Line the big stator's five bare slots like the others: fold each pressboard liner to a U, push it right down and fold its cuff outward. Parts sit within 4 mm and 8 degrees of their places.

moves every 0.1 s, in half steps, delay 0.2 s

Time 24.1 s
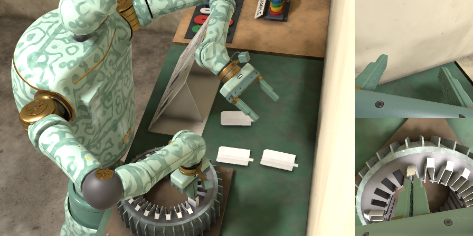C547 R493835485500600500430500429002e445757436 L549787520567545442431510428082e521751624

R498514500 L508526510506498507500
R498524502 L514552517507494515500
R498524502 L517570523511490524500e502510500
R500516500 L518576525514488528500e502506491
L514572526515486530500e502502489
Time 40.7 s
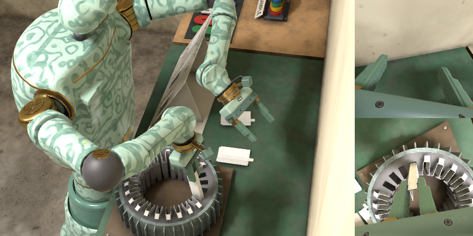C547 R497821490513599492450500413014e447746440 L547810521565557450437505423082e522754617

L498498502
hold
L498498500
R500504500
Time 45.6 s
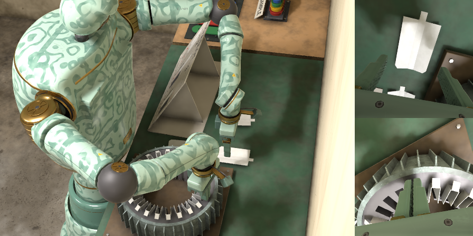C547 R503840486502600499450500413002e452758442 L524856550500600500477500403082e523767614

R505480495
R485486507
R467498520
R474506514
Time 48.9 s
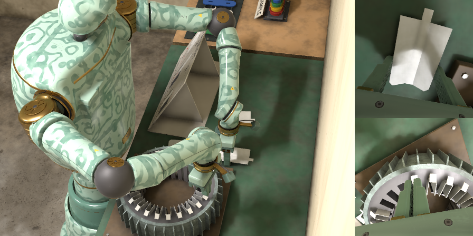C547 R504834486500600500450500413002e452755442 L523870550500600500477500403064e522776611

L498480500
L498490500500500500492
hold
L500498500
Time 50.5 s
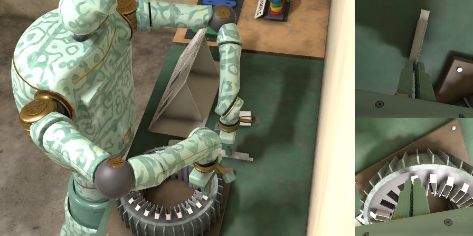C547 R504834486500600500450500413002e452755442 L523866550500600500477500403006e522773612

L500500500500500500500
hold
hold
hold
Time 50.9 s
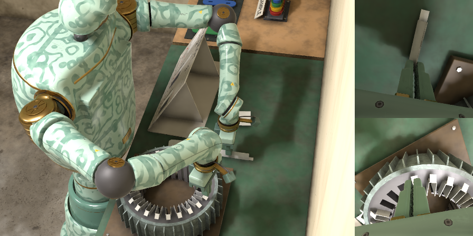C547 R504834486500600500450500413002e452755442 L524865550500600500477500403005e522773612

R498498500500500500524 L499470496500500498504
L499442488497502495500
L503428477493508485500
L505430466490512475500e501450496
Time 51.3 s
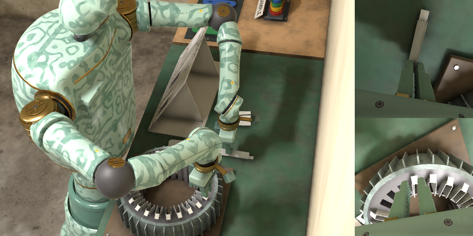C547 R504834486500600500450500413026e452755442 L524861549501600499477500403005e522772612

R500500500 L507436459487514470500e500454490
L507446457487516468500
L507454457487516468500
L507456459487514470500
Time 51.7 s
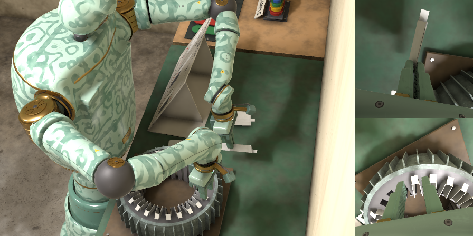C547 R504834486500600500450500413026e452755442 L525848542519598491468497405005e523762612

L505458460485514470500
L504460462485516469500
L502460463487516468500
R498494500 L502460463487514468500
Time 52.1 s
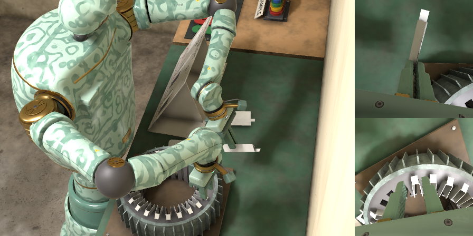C547 R504834486500600500450500413026e452755442 L527838533538590478457496410005e522758609

R493474497 L502462463487514468500
R488450492502504498500 L500462463485516469500
R488424490505508497500 L499460466485516469500
R489410488507510496500 L497460466487514468500
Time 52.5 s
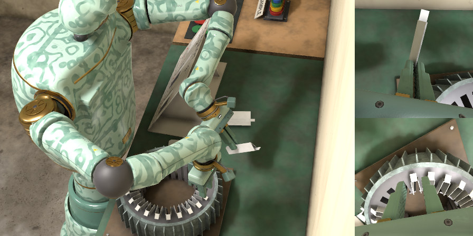C547 R503830485500600500450500413026e451754442 L527830525554576464446499416005e522757605

R495402489509512496500 L496462464487514468500e500502480
R500402492509514496500 L494462462485516469500e497502478
R505400493512516497500 L494458462485516469500
R507400492511516495500 L494458462487514468500
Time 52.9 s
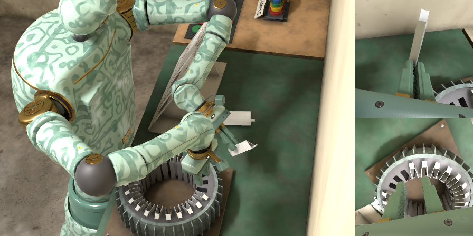C547 R502811483504600506443507418026e443746437 L527822517565558451437504422005e522758602

R507404494511516495500 L494460462487514470500
R513404493511516495500 L493456461485516469500
R520404496511516495500 L491454459485516469500e494502475
R529408500509514496500 L490452455487514468500e493498469
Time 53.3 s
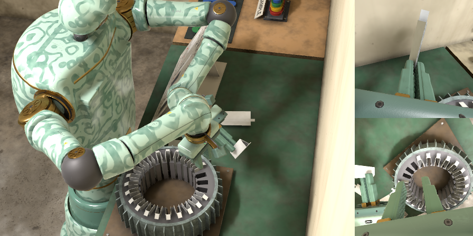C547 R503790481509599514434516426026e437738436 L526813509570537438431512429005e521759598

R551428507509512496500 L489446451487514468500e493492469
R569456514507512496500 L489446451487514470500e491490469
R567480514505508497500 L490454457489512476500e492488473
R550494512503506497500 L492462465492510483500
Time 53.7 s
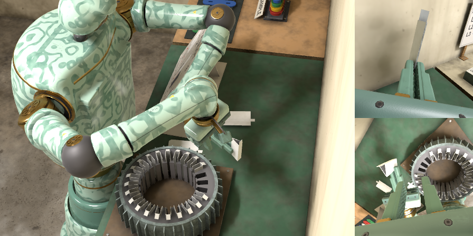C547 R511773482514597520428524435026e438732440 L523803499568514428427521435005e520759592

R524502507 L494480481
hold
hold
L498498502
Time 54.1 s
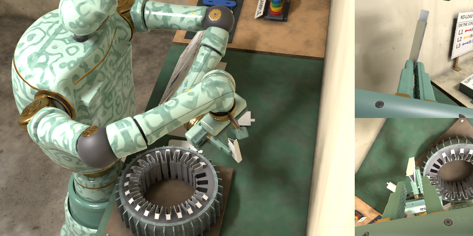C547 R520771484515596522426526438026e446732446 L522796492565504424426526438005e519757587

R500502502
R505516505498500500500
R511530512496500501497
R511538514
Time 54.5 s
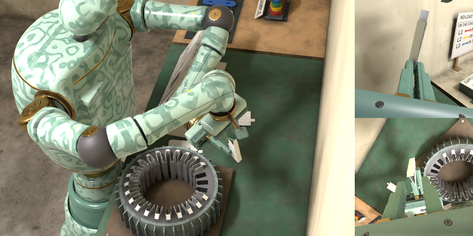C547 R521772484516596522426526438026e446732446 L522796492565504424426526438005e519757588

R508540510
R503530505
R501518504 L498500500500500498500
hold
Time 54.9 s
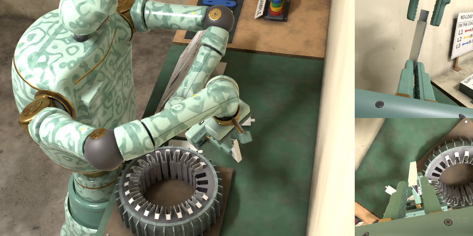C547 R523780486515597520426524438023e449735447 L522796493565504424426526438005e519757588

hold
hold
R498500500500500498497
hold
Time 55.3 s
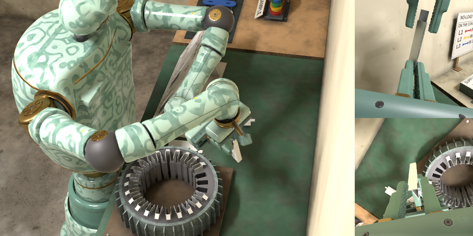C547 R523782487515597520426524438023e449736446 L522796493565503424426526438005e519757587

R500498500500500500497
R500498500
R498500500500500500497
R498500500
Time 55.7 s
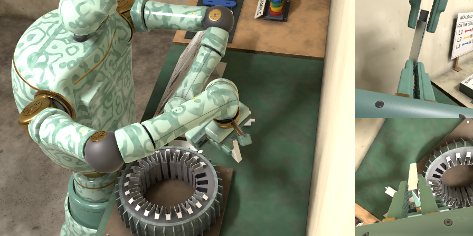C547 R523782486516597520426525438017e449736446 L522796493565503424426526438005e519757587

R498498500500500500497
L500498500
L500498500
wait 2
L500498500500500500540
L500498500500500500540
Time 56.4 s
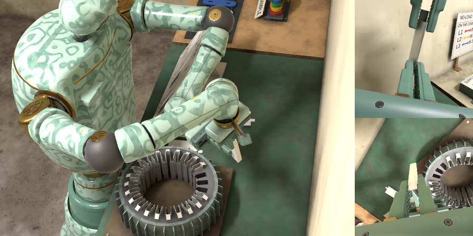C547 R523782486516597520426525438014e449736446 L522796492565503424426526438005e519757587

L500498500500500500534
L498500500
hold
hold
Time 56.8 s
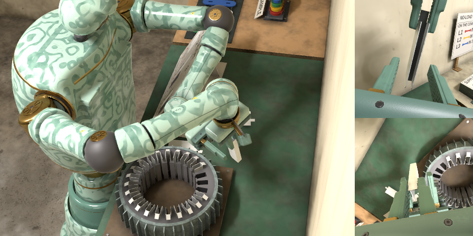C547 R523782486516597520426525438014e449736446 L522796492565503424426526438050e519757587

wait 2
L490498510
L475498528
R491510504498498498500 L477502546500500502532e508508529
R475526510493490497500 L498506556501498504500e508500537
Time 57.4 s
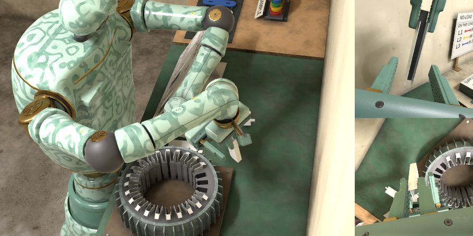C547 R523782486516597520426525438014e449736446 L522796493565503424426526438050e519757588

R464540514489482496500 L529514559502494510500e512490555
R460548515487478495500 L562524560506490517500e510480565
R460550515485474495500 L583530560508486525500e507472568
R464546514483472496500e493496495 L588530556510484528500e502468563
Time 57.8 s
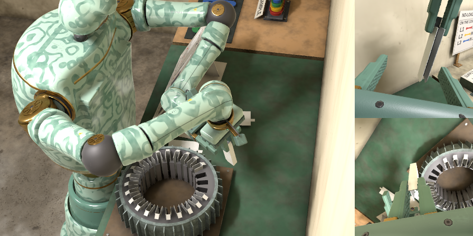C547 R519787488516597517431523432014e447738444 L521798504566506425426524437082e521757596

R466544514483472496500e498496498 L585528551511482532500e500476557
R469542515482472494500 L582526545511482532500e498490556
R468546513482474494500 L574528545511482532500e497490542
R466546514482474494500 L570528546511482532500e495478532
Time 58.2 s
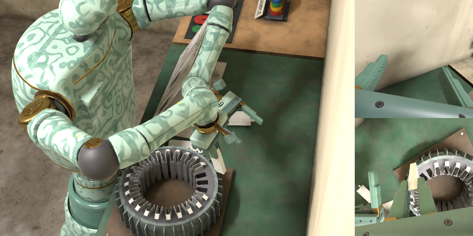C547 R511797491517598508447516417014e446738442 L539804516571525434430514430082e522752610

R462548515483474496500 L560528548511484532500e494480528
R456548516483474496500 L552524552511484530500e495492532
R458552515487478495500 L530524551510486528500
R475546510493488497500 L503518542509488523500
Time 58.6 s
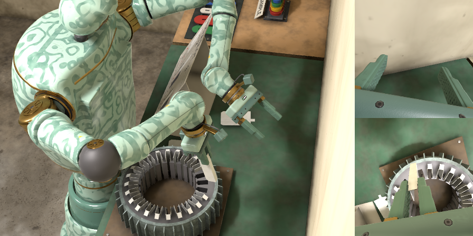C547 R505806493521598499462507408014e446739442 L553810524570544444436505423082e521749618

R488532503498496500500 L492508526505492513500
R494516501 L492504510503496505500
hold
R500498500
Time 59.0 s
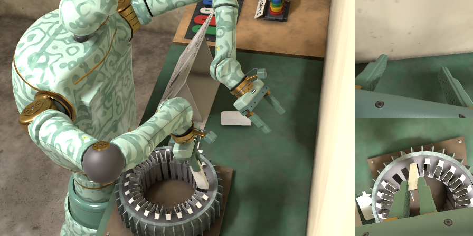C547 R499817496524597494475500403014e448742442 L558815534566560455443500418082e520747623

hold
R496502501498500498500
R490510502
R490514502
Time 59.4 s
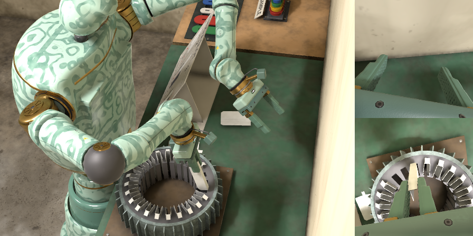C547 R499818496523597494475500403014e448742442 L557815534565561456444500417082e520747623

R496512499
R505508497502500508500
R514506497504502520500
R521506495506502527500
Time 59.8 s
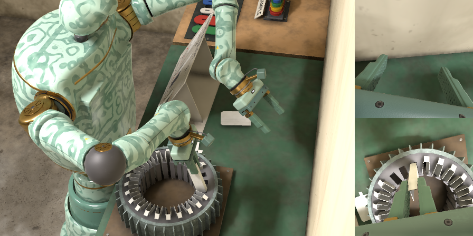C547 R497820496524597493475499403014e448743442 L557815534565561456444500417082e520747623

R525510494506500529500
R520508496507498523500
hold
R500500500500500502500
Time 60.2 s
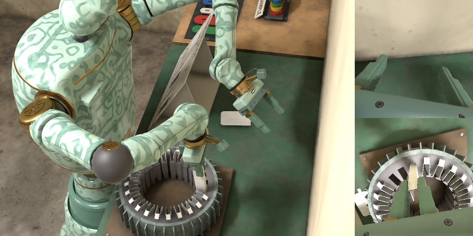C547 R502822495506600497474499403014e453745446 L557815534565561456444500417082e520747623

hold
R500498500
R500510500
R500534500
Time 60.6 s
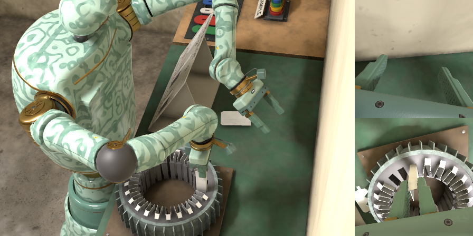C547 R503823495501600499475499403014e454746447 L557815534565561456444500417082e520747623

R500556500
R500568500
R500560500
R498538500
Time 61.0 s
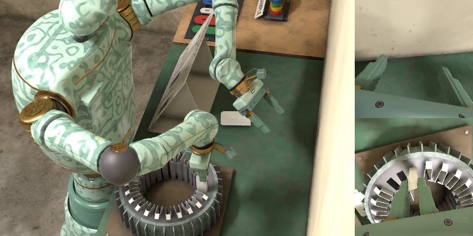C547 R503827495501600498475499403014e455750447 L557815534565561456444500417082e520747623

R498518502500500500508
hold
R500500500
hold
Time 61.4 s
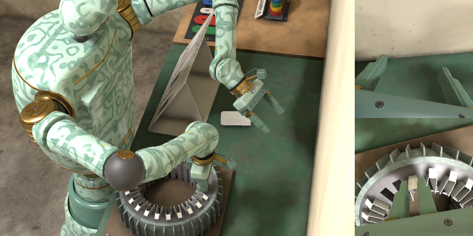C547 R503838495501600498475499403014e457755447 L557815534565561456444500417082e520747623

hold
hold
R488486503502500500500
R479476505502500502500
R482478504
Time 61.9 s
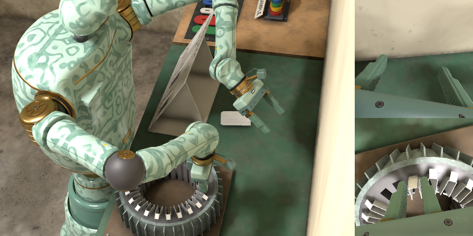C547 R503839495501600498475499403022e457755447 L557815534565561456444500417082e520747623

R491490504
R498496502
R500498500
hold
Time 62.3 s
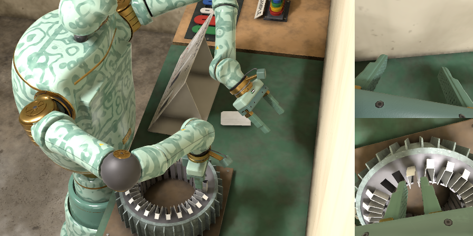C547 R500835495500600500475500403022e455753446 L557815534565561456444500417082e520747623

R498498500500500500484
hold
hold
hold
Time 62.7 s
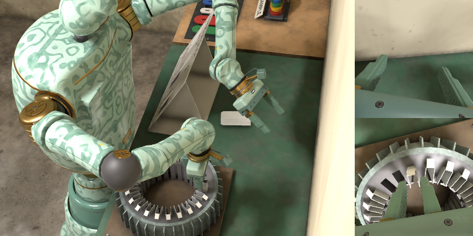C547 R500835495500600500475500403022e455753446 L557815534565561456444500417082e520747623

R498502500 L497502505
R498514500 L489516525502496508500
R498526500 L480532547505492515500e498524537
R498524500 L473544563509488521500
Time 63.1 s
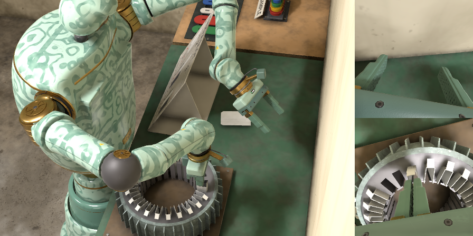C547 R500835495500600500475500403002e455753446 L557816535565562456444499417082e520747623

R498514502 L467550571510486526500
R498508500 L467550571511484530500e492516539
R500506500 L467546565511482532500e493518534
R502498500 L470546560511484532500e493508526
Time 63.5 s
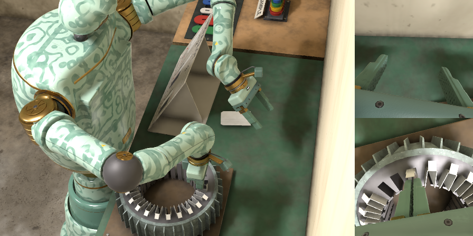C547 R500839496500600500475500403002e456755446 L551825549557575466453496412082e519750631

R508492498 L472544557511484530500e493512524
R520490496 L472542557511482530500e493518526
R531494493 L469540556511482532500e494514520
R533500491 L469542556511484532500
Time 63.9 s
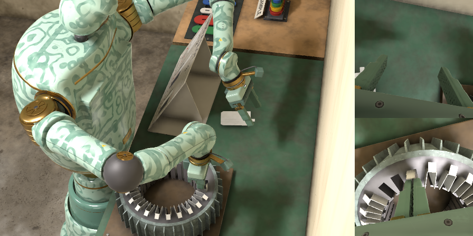C547 R501838495500600500475500403002e456755446 L544835561542588478465494406082e517754638

R529506492 L469542556511484530500
R520510496 L466540561511484530500e490524529
R512510497 L464536569511484532500e485528536
R502508500 L462538578511484530500
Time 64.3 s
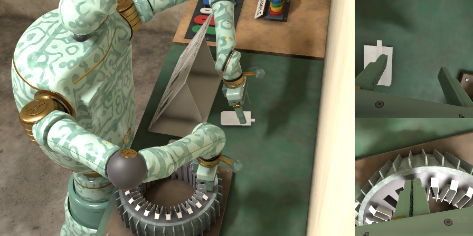C547 R507839493500600500475500403002e458756449 L538844574523597490478495402082e516756642

R494506501 L462540580510484528500e477524544
R480504504 L472542559508490519500e481534535
R471500506 L485538532504496509500
R479500505 L495524513
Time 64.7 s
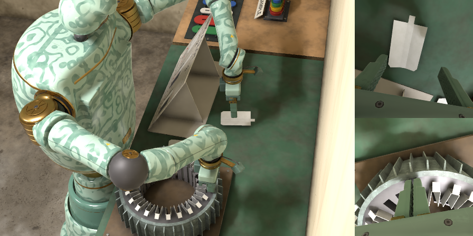C547 R507841494500600499475500403002e459757449 L530852590502600498491499400082e512762651

R482504504
R494504501
R506500499
R512490497
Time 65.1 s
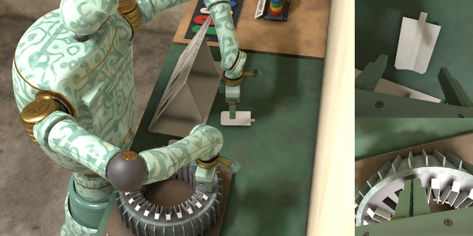C547 R506840494502600499475500403002e458756448 L529857592500600500491500400082e510766653

R508480498
R483486506
R461498511
R473506506
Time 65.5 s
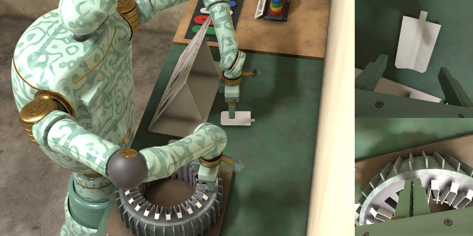C547 R508838493500600499475500403002e458756449 L529856592500600500491500400082e510766653

R496508501
R512506497
R516498497
R517480494
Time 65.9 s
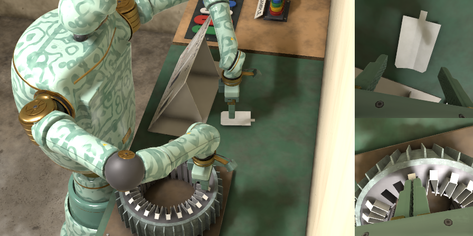C547 R504839494501600499475500403002e457755447 L529856592500600500491500400082e510766653

R518464496
R510470498
R502488500
hold
